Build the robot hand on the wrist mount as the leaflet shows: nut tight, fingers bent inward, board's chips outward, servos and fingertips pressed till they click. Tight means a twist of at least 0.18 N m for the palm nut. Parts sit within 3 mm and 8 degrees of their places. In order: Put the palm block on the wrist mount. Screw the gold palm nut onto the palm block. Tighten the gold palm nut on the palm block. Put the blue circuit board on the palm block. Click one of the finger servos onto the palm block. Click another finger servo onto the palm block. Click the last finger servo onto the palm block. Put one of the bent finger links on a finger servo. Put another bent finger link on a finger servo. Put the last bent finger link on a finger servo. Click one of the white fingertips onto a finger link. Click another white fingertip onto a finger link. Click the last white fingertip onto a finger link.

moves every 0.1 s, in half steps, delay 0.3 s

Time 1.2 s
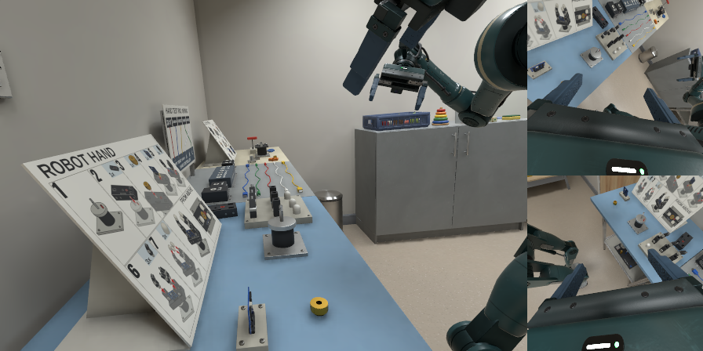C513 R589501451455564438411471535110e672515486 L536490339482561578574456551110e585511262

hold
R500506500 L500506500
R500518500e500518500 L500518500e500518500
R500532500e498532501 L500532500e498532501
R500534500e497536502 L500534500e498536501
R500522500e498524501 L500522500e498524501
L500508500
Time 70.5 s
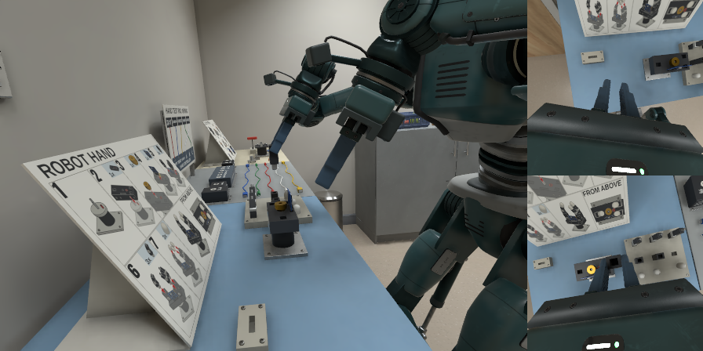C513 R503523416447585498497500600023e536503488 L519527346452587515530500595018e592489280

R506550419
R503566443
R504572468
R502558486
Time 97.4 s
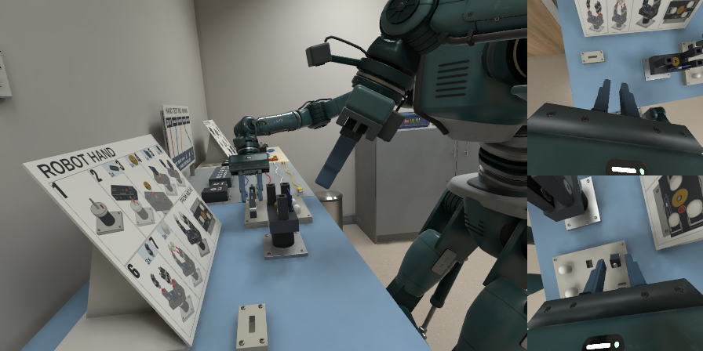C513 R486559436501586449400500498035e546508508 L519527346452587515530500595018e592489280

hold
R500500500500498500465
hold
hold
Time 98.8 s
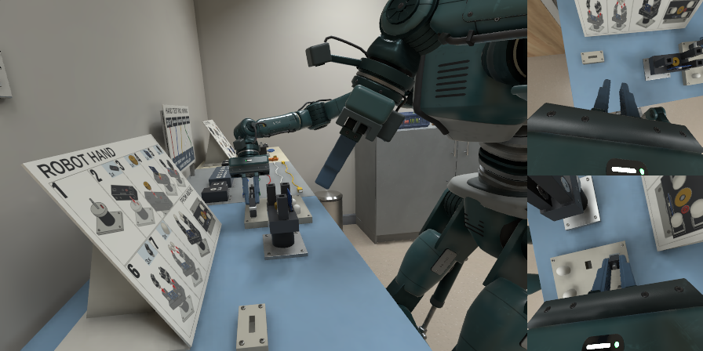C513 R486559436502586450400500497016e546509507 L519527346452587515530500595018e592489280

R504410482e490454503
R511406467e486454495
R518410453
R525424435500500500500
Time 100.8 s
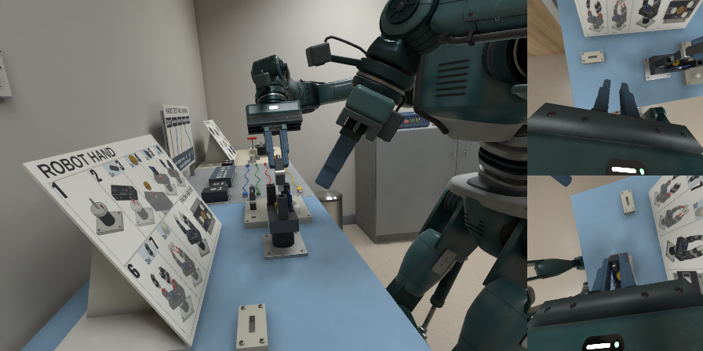C513 R505526388502586450400500497016e533494483 L519527346452587515530500595018e592489280

R500516500
R500518500
R500518500
R498516501
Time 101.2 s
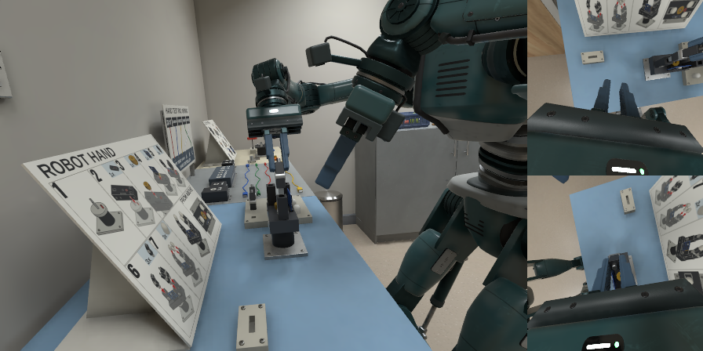C513 R505529387501586450400500497016e533495483 L519527346452587515530500595018e592489280

R498512501
R500506500
hold
hold
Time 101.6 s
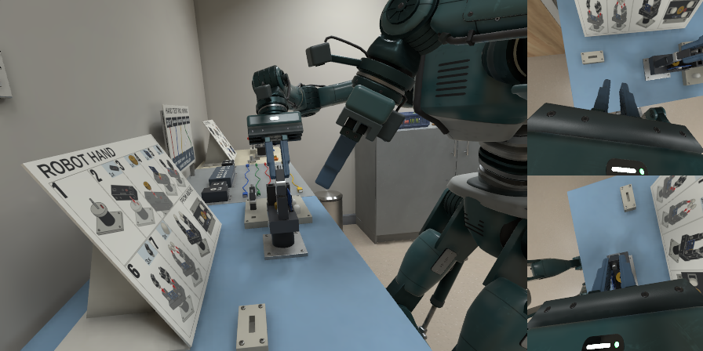C513 R505532388502586450400500497016e534496483 L519527346452587515530500595018e592489280

R500500500500500500510
R500500500500500500508
hold
hold
R500498500
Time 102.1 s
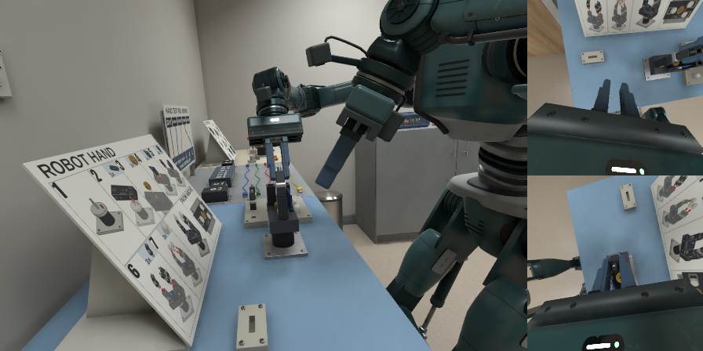C513 R505533387502586450400500497016e534497483 L519527346452587515530500595018e592489280

R500488500
R498476501
R498466504502500499500
R497466512504500499510
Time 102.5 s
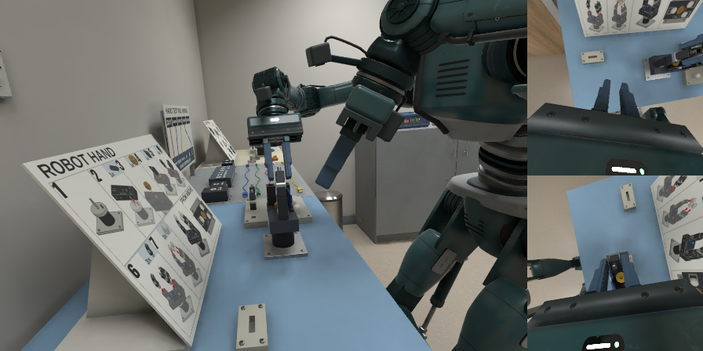C513 R505532388502586450400500497024e534496483 L519527346452587515530500595018e592489280

R490478537510500500500
R480494564513500501500
R471510590517500500500
R470520605523500501500
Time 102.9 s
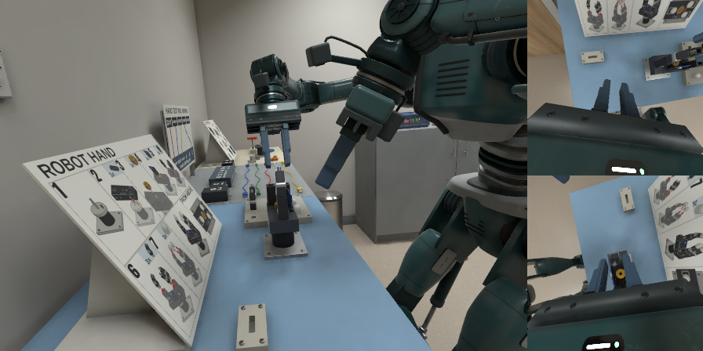C513 R504525391502588453400500497034e533492484 L519527346452587515530500595018e592489280

R469528611524500502500
R468534609524500502500
R466538611524500500500
R468542609524500500500
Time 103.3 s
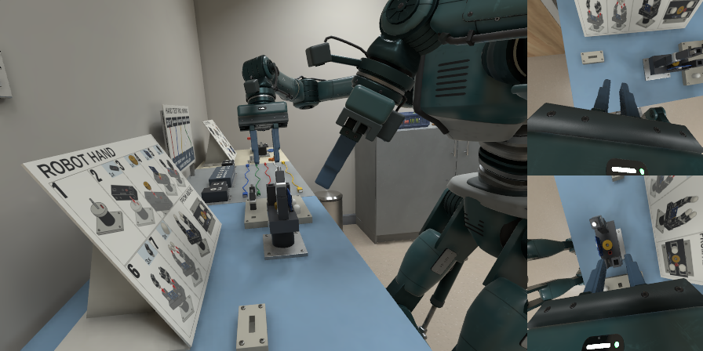C513 R498529413501594466400500497034e536490494 L519527346452586515530500595018e592489280

R470548605526500501500
R472552601524498502500
R474556590523498501500
R479558574520500500500
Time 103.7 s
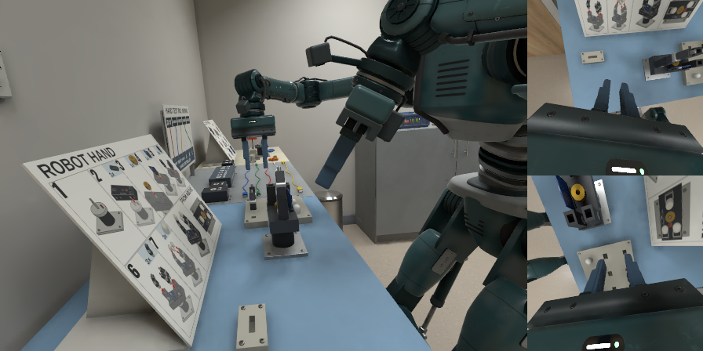C513 R491538436500599484400500497034e539490502 L519527346452587515530500595018e592489280

R488546545516500501500
R494532522508500501500
R497518507
hold
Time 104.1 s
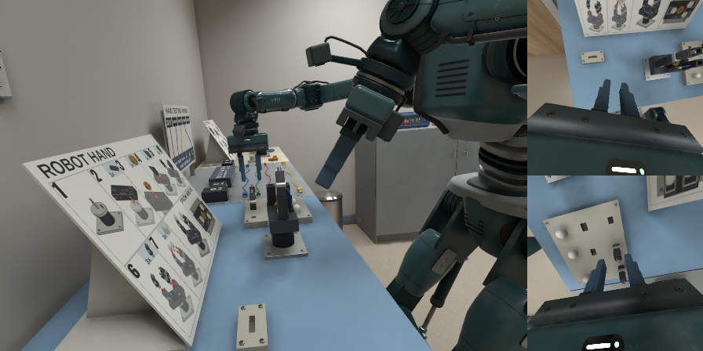C513 R486549452500600498400500497034e541493504 L519527346452587515530500595018e592489280

hold
hold
R499510498
R499520498
R500524497
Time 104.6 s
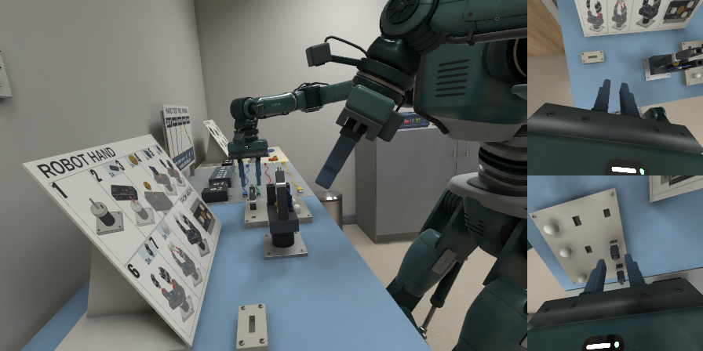C513 R486552453500600499400500497034e541494504 L519527346452587515530500595018e592489280

R502524499
R500524500
R500524500
R500520500
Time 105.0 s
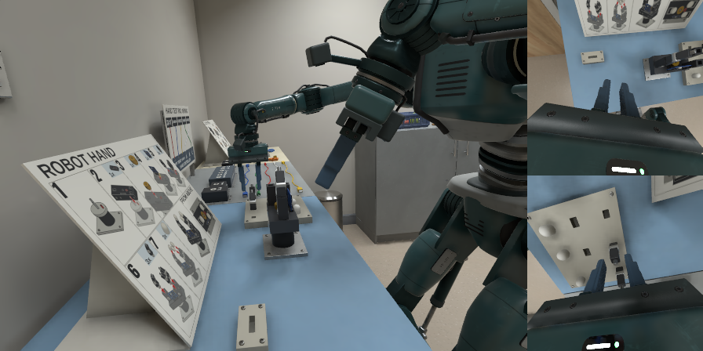C513 R486556452500600499400500497034e541496504 L519527346452587515530500595018e592489280

R502514499
R500508500
hold
hold
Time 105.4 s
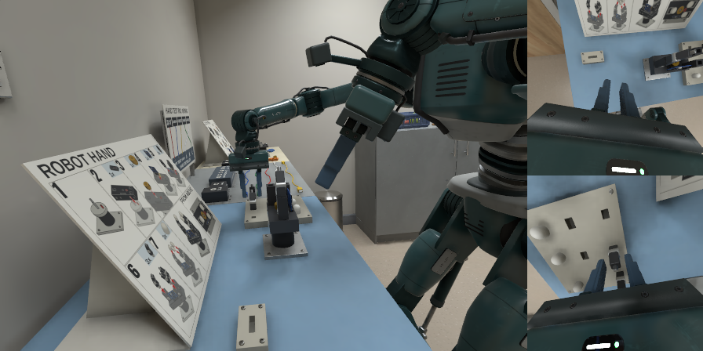C513 R486560452500600499400500497034e541498503 L519527346452587515530500595018e592489280

R500500500500500500466
hold
hold
hold
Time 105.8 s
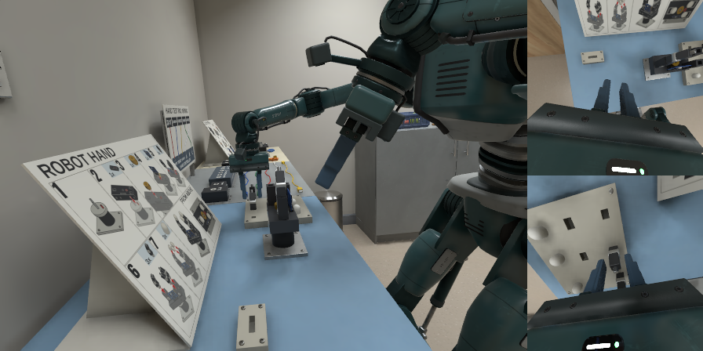C513 R486561452500600499400500497034e541498503 L519527346452587515530500595018e592489280

hold
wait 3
R500490500
R500480500
R499474498
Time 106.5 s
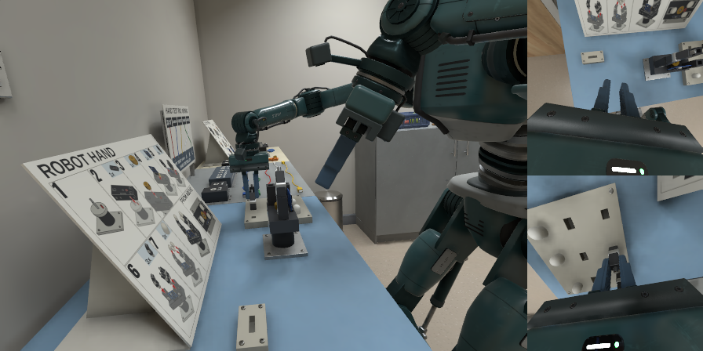C513 R486561452500600499400500497016e541498503 L519527346452587515530500595018e592489280

R500478500502504499500
R500486500502524499500
R500496500500548500500e497490500
R500500500500572500500
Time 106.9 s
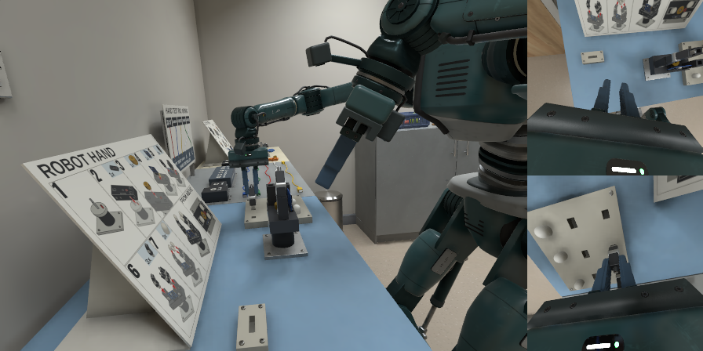C513 R486556452500600499400500498016e541496503 L519527346452587515530500595018e592489280

R500500500500588500500
R500500500500594500500
R500500500501596502500
R500500500501596502500
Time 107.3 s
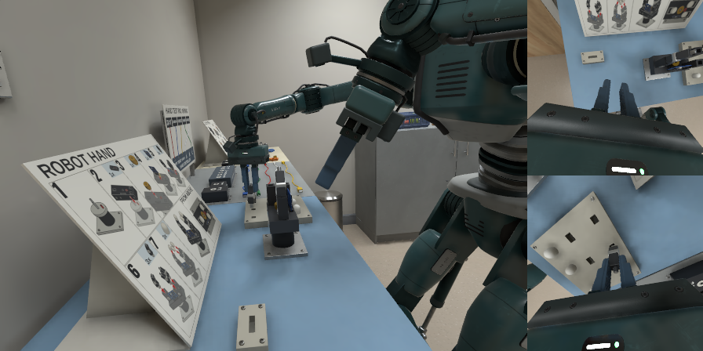C513 R486556452500600500407500537016e540495503 L519527346452587515530500595018e592489280

R500500500500596500500
R500500500500596500500
R500500500500596500500
R500500500500596500500
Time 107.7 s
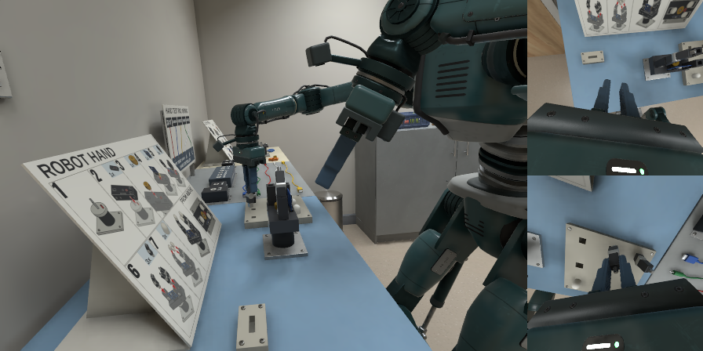C513 R486556452499600500463500593016e541496504 L519527346452587515530500595018e592489280

R500500500500594500500
R500500500500582500500
R500498497500564500500
R503494493500538500500
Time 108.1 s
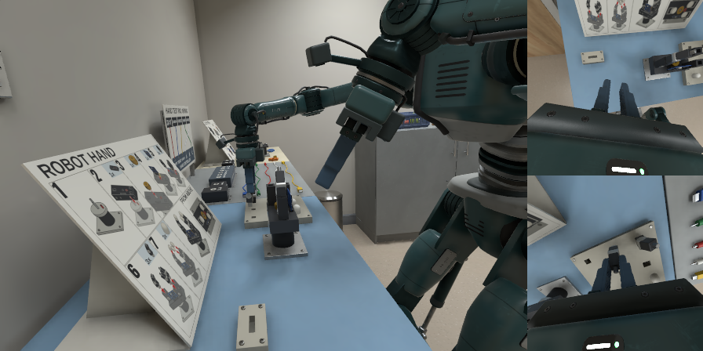C513 R486556452499600500524500597016e541497504 L519527346452587515530500595018e592489280

R506490484500520500500
R508478470500518500500
R513468456500524500500
R516456447500530500500
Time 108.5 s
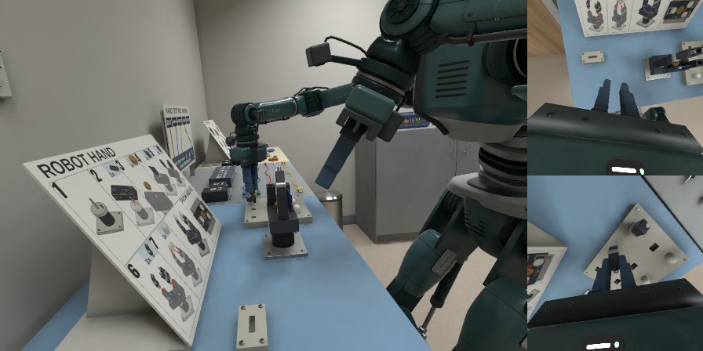C513 R486555451499600500560501580016e541498503 L519527346452587515530500595018e592489280

R518450440500532500500
R520448439500534500500
R520448439500536500500
R518446440499536498500
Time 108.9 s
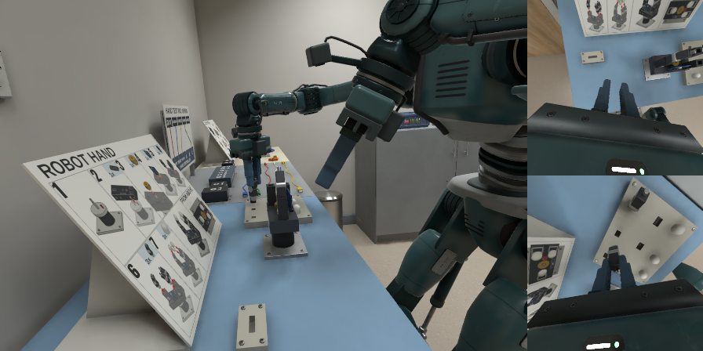C513 R490546440499600500577501564016e538494498 L519527346452587515530500595018e592489280

R517446438499536498500
R519448437500536500500
R520450436500536500500
R520454436500534500500e488470449
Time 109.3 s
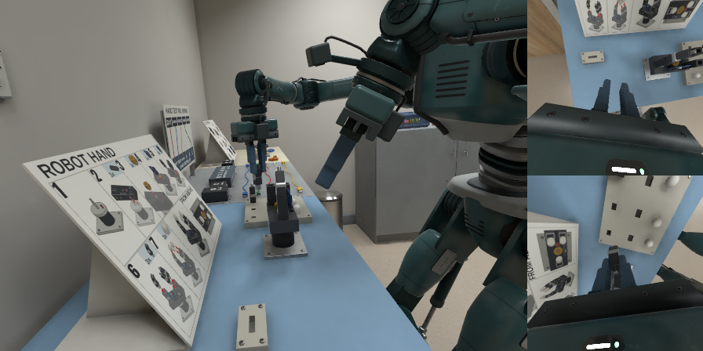C513 R493536428500600499589501545016e535491492 L519527346452587515530500595018e592489280

R519462437500534500500
R517480446500528500500
R514498458500522500500
R508510477500516500500
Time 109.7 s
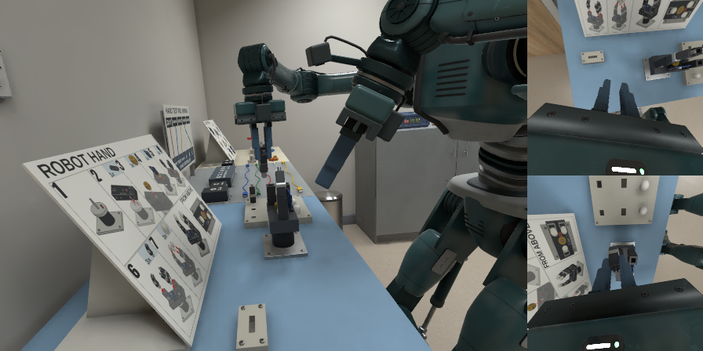C513 R498525413500600500599500517016e532484478 L519527346452587515530500595018e592488280

R503516490497510500500
R500512497
R500504500500502500500
hold
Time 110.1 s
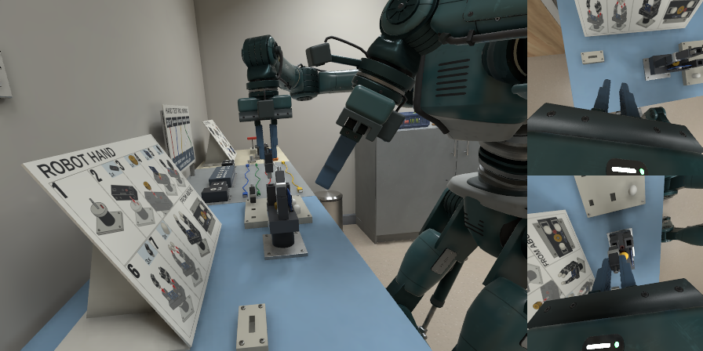C513 R500525407500600500600500505016e532484474 L519527346452587515530500595018e592488280

hold
R498504501
R498508501
R500514500
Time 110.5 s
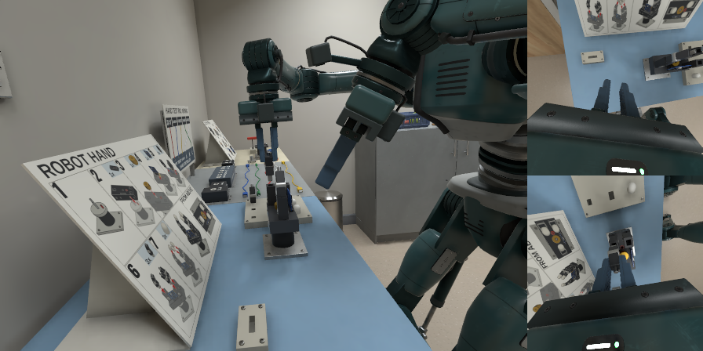C513 R500526407500600499600500503016e532485474 L519527346452587515530500595018e592488280

R500516500
R500518500
R502518499
R500518500
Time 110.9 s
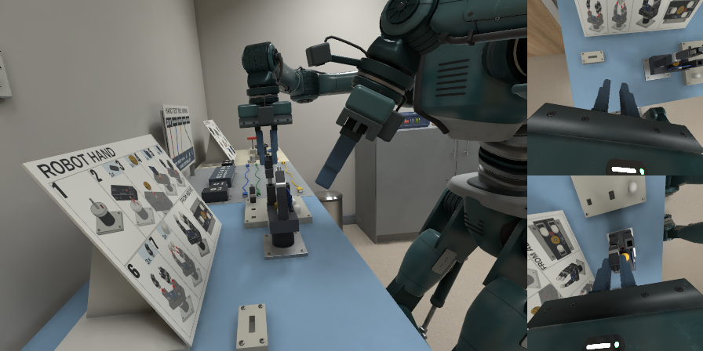C513 R500529407500600500600500503016e532486474 L519527346452587515530500595018e592488280

R500512500
R500506500
hold
hold
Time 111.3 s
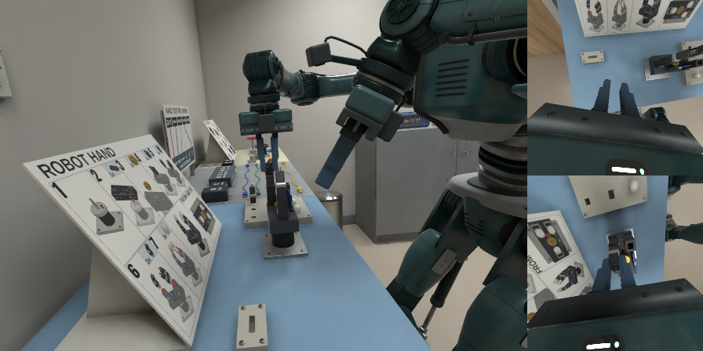C513 R500532407500600499600500503016e532488474 L519527346452587515530500595018e592488280

hold
R500502500500500500510
R500502500500500500508
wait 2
R500496500
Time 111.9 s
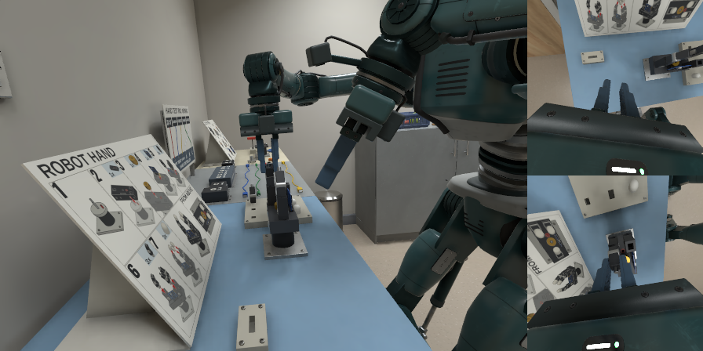C513 R500533407500600500600500503025e532488474 L519527346452587515530500595018e592488280

R500486500
R500474500
R498468504
R497466512500500500510
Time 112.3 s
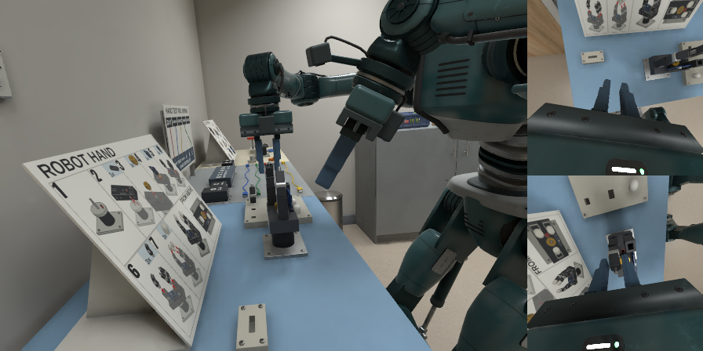C513 R500533407500600500600500503024e532488474 L519527346452587515530500595018e592488280

R491478536
R484492561
R479508587
R475520602
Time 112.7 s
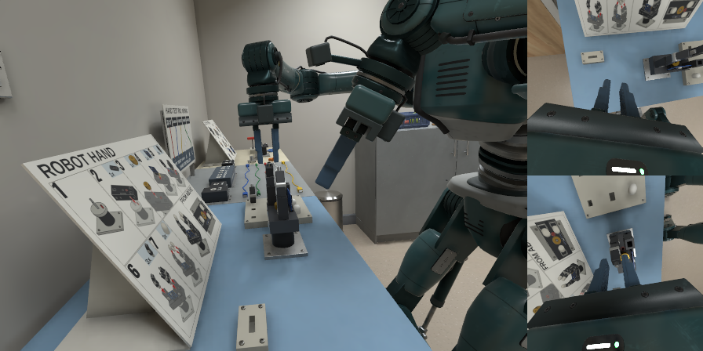C513 R500526409500600500600500503032e532484477 L519527346452587515530500595018e592488280

R474528608
R476534606
R474538605
R475542602
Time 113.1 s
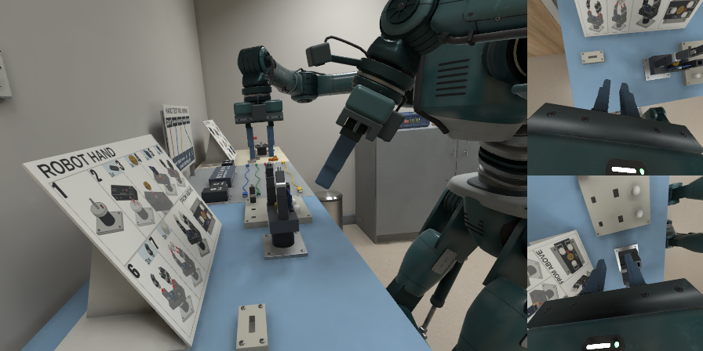C513 R495528428499600499600501503034e535487493 L519527346452587515530500595018e592488280

R476548601
R477552598
R480556586
R485558568
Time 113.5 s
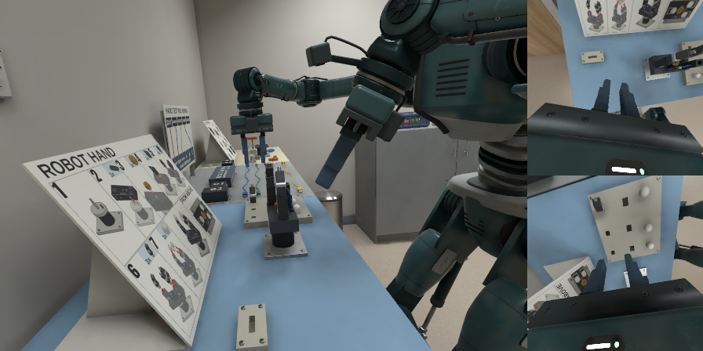C513 R490535448500600499600500503034e540490504 L519527346452586515530500595018e592488280

R490548541
R497534520
R499516506
hold
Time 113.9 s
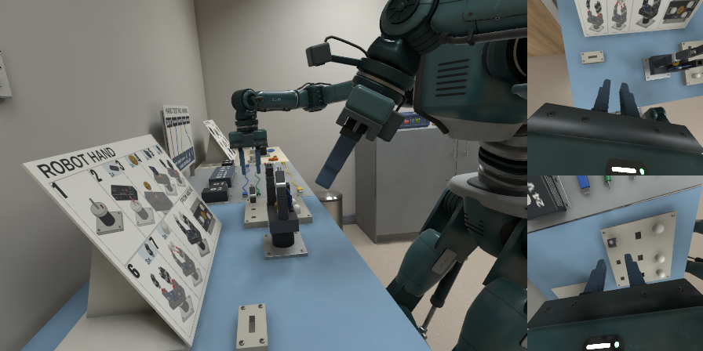C513 R486547466500600499600500503034e546494512 L519527346452587515530500595018e592488280

hold
R499510498
R497520500
R498526501
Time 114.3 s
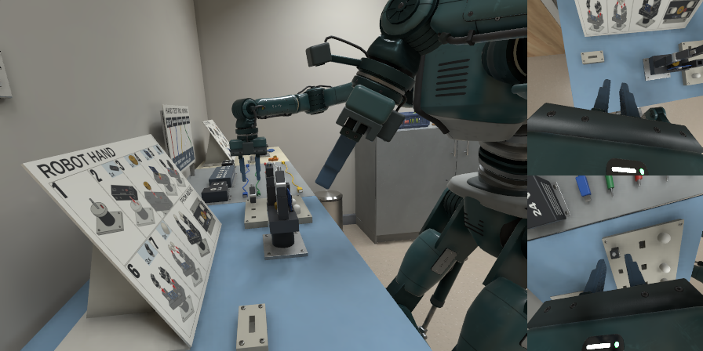C513 R485552469500600499600500503034e546496513 L519527346452587515530500595018e592488280

R500524500
R502524499
R502522499
R501520502
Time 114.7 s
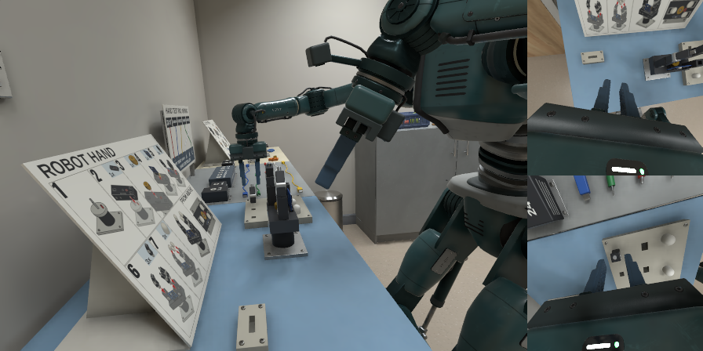C513 R485556469500600499600500503034e546498512 L519527346452587515530500595018e592488280

R500516500
R500508500
hold
R500500500500500500466
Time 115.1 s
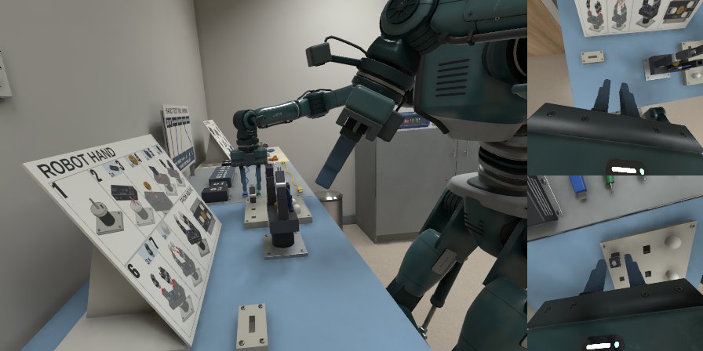C513 R485560469500600499600500503034e547500512 L519527346452587515530500595018e592488280

hold
hold
hold
hold
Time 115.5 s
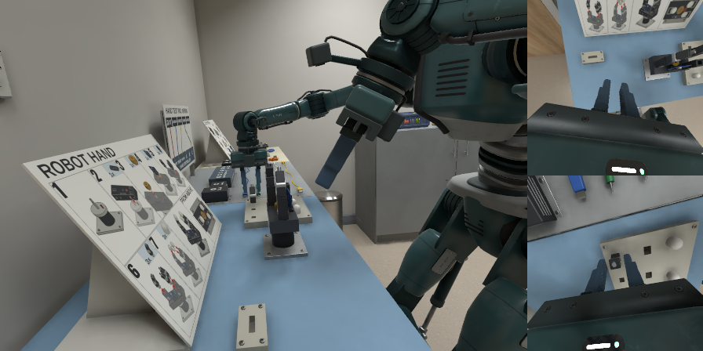C513 R485561469500600499600501503022e547500512 L519527346452587515530500595018e592488280

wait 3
R500490500
R500480500
R498476501
R498478501500496500500
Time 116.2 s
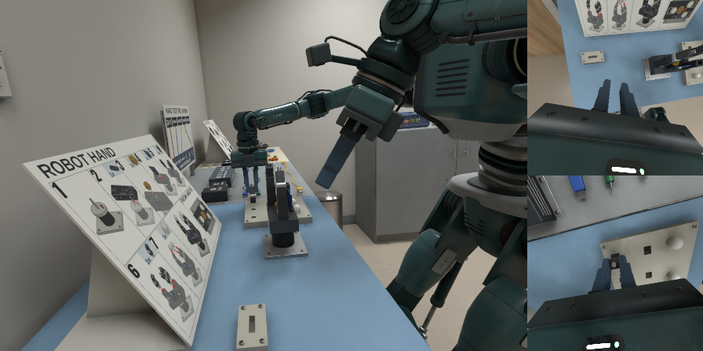C513 R485561469500600499600500503016e547500512 L519527346452587515530500595018e592488280

R500486500500476500500
R500494500500452500500
R500500500500428500500
R500500500500412500500
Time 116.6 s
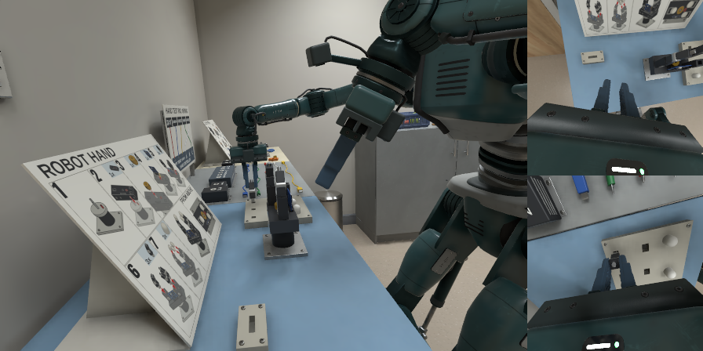C513 R485557469499600499600501504016e546498512 L519527346452587515530500595018e592488280

R500500500500404500500
R500500500500402500500
R500500500500404500500
R500500500500404500500
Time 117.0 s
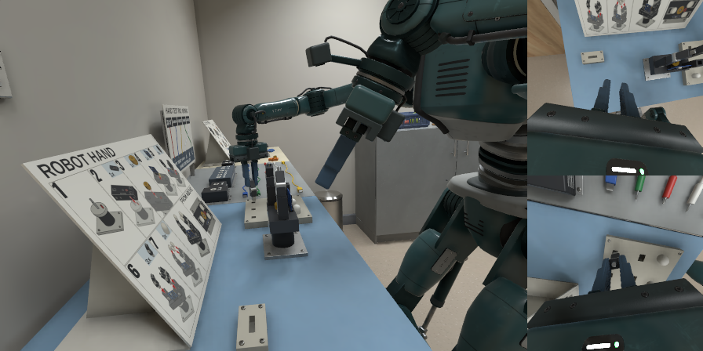C513 R485556469500600499581501559016e546497512 L519527346452587515530500595018e592488280

R500500500500404500500
R500500500500402500500
R500500500500402500500
R500500500500406500500
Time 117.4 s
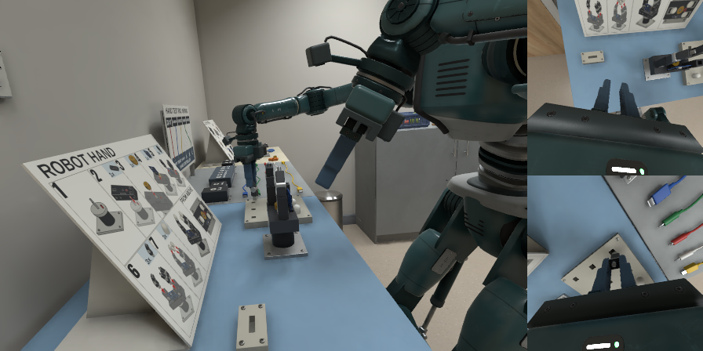C513 R485556469500600500531501595016e546497512 L519527346452587515530500595018e592488280

R500500500500420500500
R502498499500438500500
R505494489500460500500
R508486477500478500500
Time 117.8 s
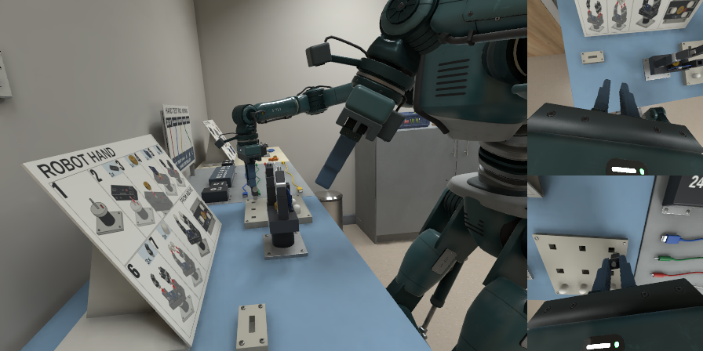C513 R485556469500600500454500589016e546496512 L519527346452587515530500595018e592488280

R516472454500482500500e490482490
R525456435500476500500
R530444422500470500500
R531436416499466498500
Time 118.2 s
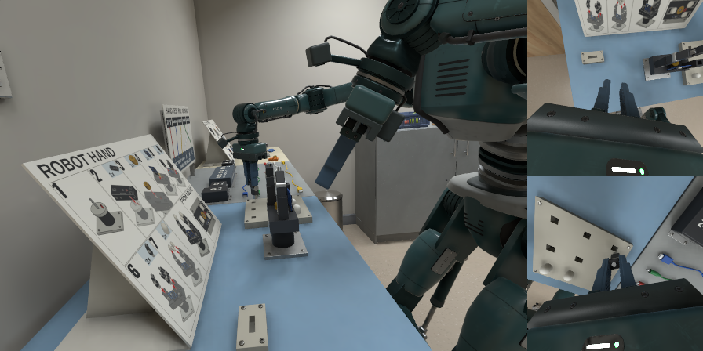C513 R486555466499600500433500574016e546496512 L519527346452587515530500595018e592488280

R532434415499466498500
R531432416500466500500
R531432416500464500500
R532432415500464500500
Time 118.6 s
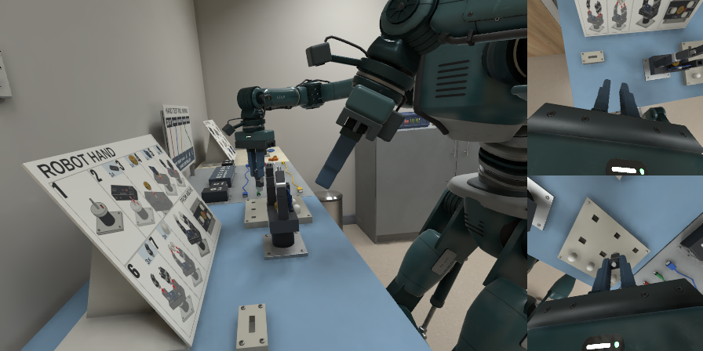C513 R492543450499600500418500558016e542490507 L519527346452587515530500595018e592489280

R533436412500466500500
R532442411500466500500
R532456411499468498500
R532472418499470498500
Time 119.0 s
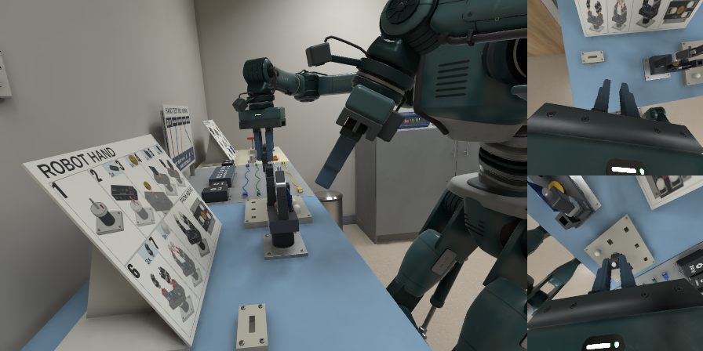C513 R499529432499600500406499534016e537484496 L519527346452587515530500595018e592489280

R525504435500474500500
R517532456500480500500
R509540479498484501500
R503532493498488501500
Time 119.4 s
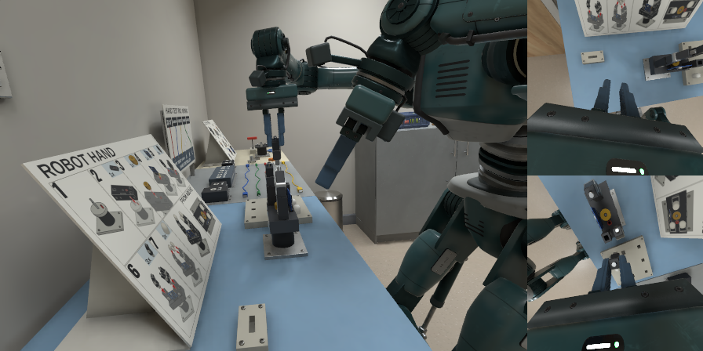C513 R506519413500600500401500510016e533479482 L519527346452587515530500595018e592489280

R502518499
hold
hold
hold
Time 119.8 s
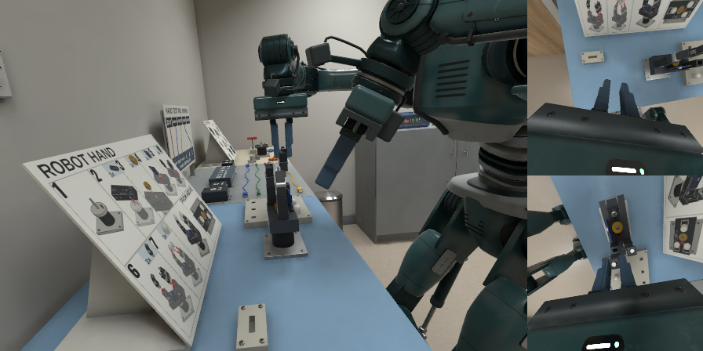C513 R508526407499600500400499497016e532482478 L519527346452587515530500595018e592489280

R500504500
R500510500
R500514500
R500516500
R500518500
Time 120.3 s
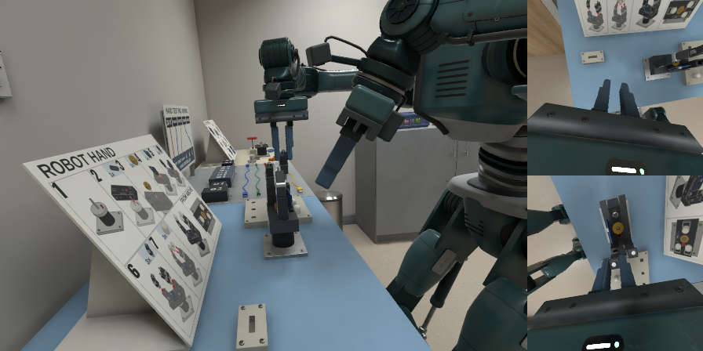C513 R508527407499600500400499497016e532483478 L519527346452587515530500595018e592489280

R500518500
R500516500
R500512500
hold
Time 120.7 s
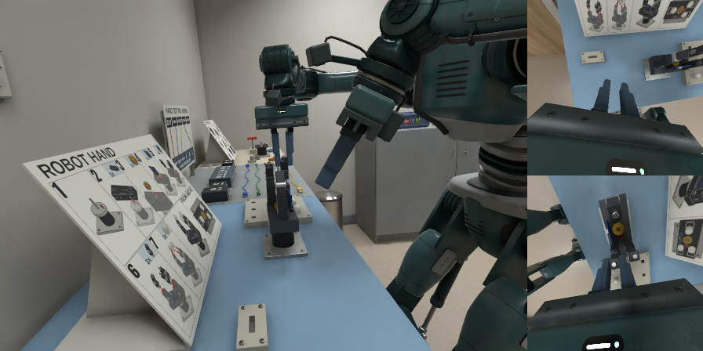C513 R508531407499600500400499497016e532485478 L519527346452587515530500595018e592489280

hold
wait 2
R500502500500500500510
R500502500500500500508
hold
